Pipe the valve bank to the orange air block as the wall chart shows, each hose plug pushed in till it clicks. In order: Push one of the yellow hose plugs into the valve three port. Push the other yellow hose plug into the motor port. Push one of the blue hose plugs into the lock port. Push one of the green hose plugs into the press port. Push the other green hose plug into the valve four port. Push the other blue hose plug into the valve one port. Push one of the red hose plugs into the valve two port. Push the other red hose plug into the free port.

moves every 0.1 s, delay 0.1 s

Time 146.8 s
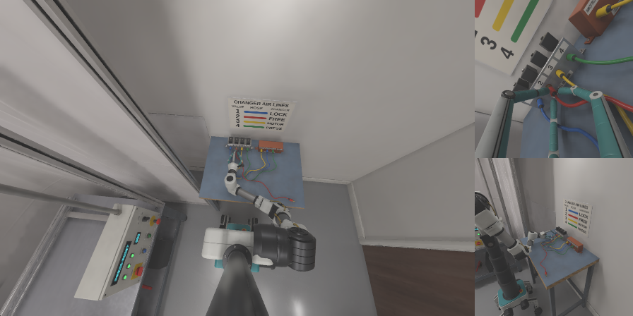C564 R495780399512530595504595469022t500483699i515509699m485508700e558743278

R499500499
hold
hold
Rt500501500i493495500m507496500
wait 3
R499499500500500500500i496498500m502500500
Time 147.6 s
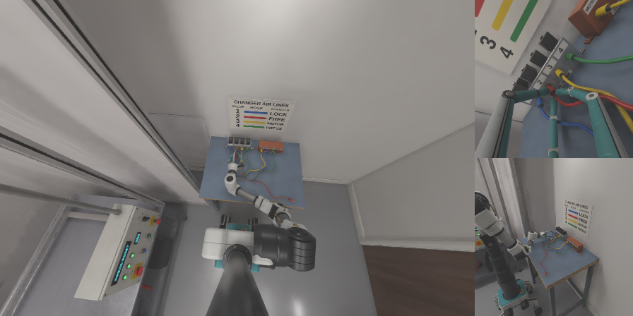C564 R495780399512531595504595469011t500484699i509505700m491504700e558743278

Ri495498500m503501500
Ri494498499
Ri493497498m504502499
Ri493497497m506502499
Ri493496496m507502498
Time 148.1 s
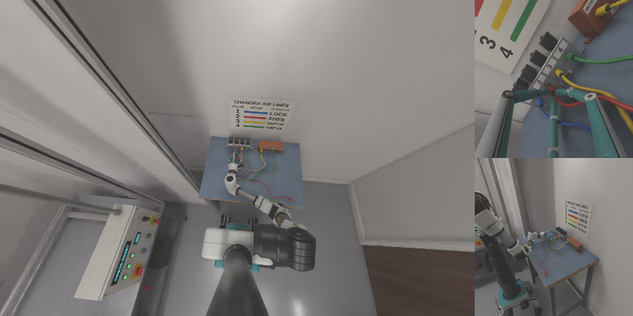C564 R495780399512531594503595469010t500484699i508505700m491504700e558743278

hold
hold
hold
R499498500
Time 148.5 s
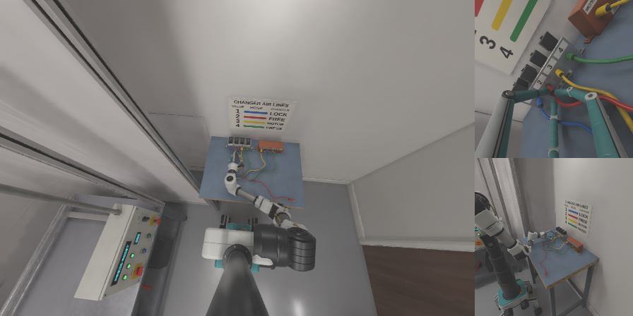C564 R495780399512531594503595469010t500484699i508504699m492505700e558743278

R499497500
R499496501
R499496501
R499497502
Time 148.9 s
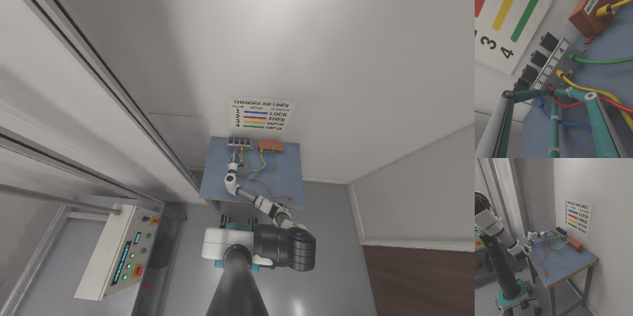C564 R495779399512531594503595469008t500484699i506502698m494507700e558743278

R499498503
R499498504t500501501i507505504m495496501
R499498504t500502501i510507505m496497501
R499498505t500501500i506505503m496496500
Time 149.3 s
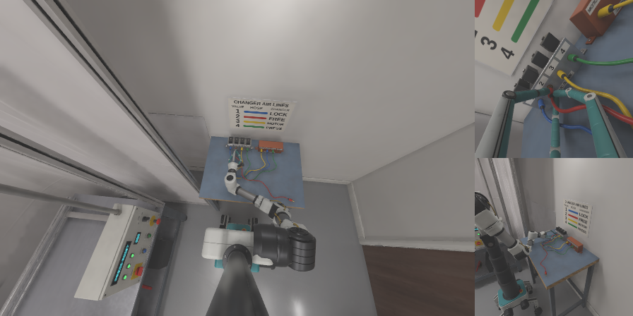C564 R495779400512531594504595469009t500484700i507504700m495507699e557743279

R499498505i499499500m494494501
R500498505i496497498m492491501
Rt500501499m491488502
R500498504m490486502
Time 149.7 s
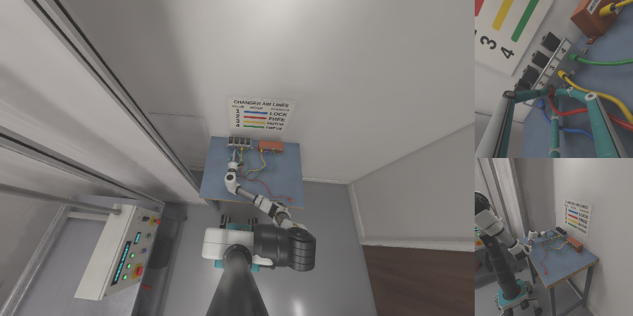C564 R495779401511531594504595468010t500484700i508505700m493506699e557743280

Rm490485503
Rt500502499m492485502
hold
Rt500499501m513509496
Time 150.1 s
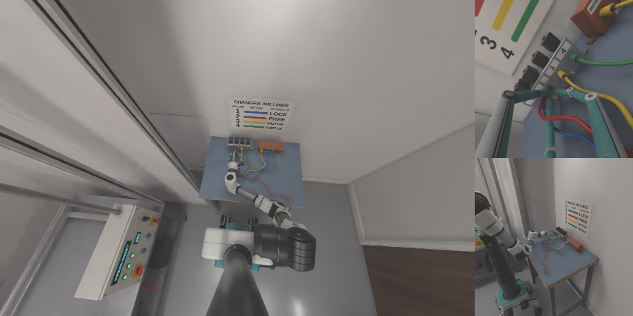C564 R495779402511531594504595469015t500485699i508505700m482494702e557743280

Rt500498503m514516496
Rm513517495
Rm507512496
Rt500501499m500501500
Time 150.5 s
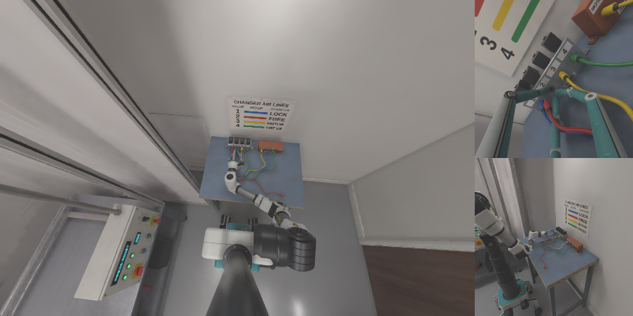C564 R495779402512531594504595469011t500483701i508504700m497510697e557743280

Rm495494502
Rm494492503
Rt500500499m496495502
hold
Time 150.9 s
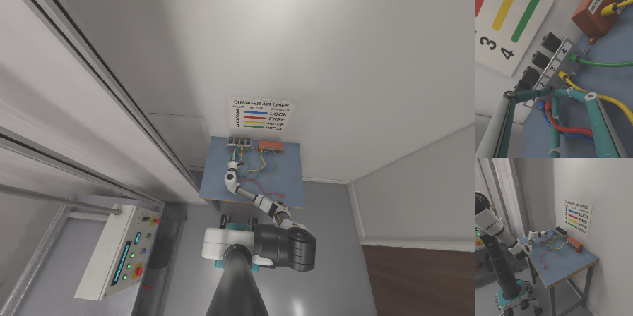C564 R495779402512531594504595469009t500485700i508504700m494506699e557743280

hold
hold
R498496497
R496492495499499500500
